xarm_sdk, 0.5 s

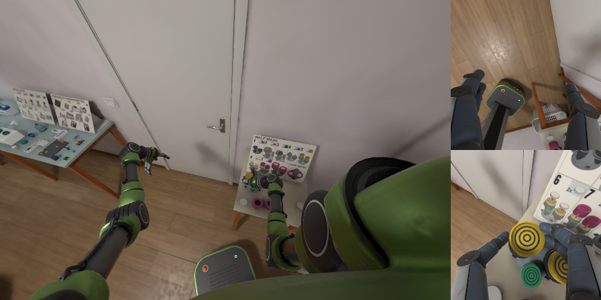R 525 -327 924, 70 -6 -71, 5 -99 12, 49, tips 0 -34 146, 12 29 146, -12 36 147. L 717 221 1031, 5 0 -100, 55 -84 3, 126, tips 0 75 145, 12 -74 147, -12 -74 147. Base. Camera 107 -23 1832, 59 -19 -79, -30 -95 0
right.set_servo_cartesian([525.2, -327.2, 923.9, 170.1, -44.0, 9.5])
right.set_gripper_position(333)
right.move_thumb(0.0, -34.0, 145.5)
right.move_index(11.5, 29.4, 146.1)
right.move_middle(-11.5, 35.6, 146.5)
left.set_servo_cartesian([717.1, 221.4, 1030.6, 178.5, -2.2, 33.2])
left.set_gripper_position(850)
left.move_thumb(0.0, 75.2, 145.4)
left.move_index(11.5, -74.1, 146.5)
left.move_middle(-11.5, -74.1, 146.5)
base.move(0.0, 0.0, 0.0)

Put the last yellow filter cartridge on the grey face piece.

right.set_servo_cartesian([526.5, -321.6, 915.6, 170.9, -44.1, 10.3])
right.set_gripper_position(223)
right.move_thumb(0.0, -29.1, 144.4)
right.move_index(11.5, 29.0, 146.1)
right.move_middle(-11.5, 29.3, 145.6)
left.set_servo_cartesian([716.8, 221.4, 1030.7, 178.5, -2.1, 33.2])
